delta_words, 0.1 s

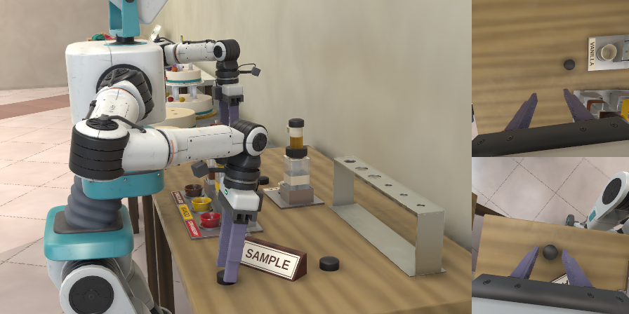R -32 517 1130, -18 98 -4, -22 0 98, 60. L -30 421 1822, 0 100 0, 35 0 -94, 69. Base. Camera 1364, -1 25 97, 100 3 0

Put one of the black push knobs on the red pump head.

R down 10 tipaway 0 L right 0 B500500500
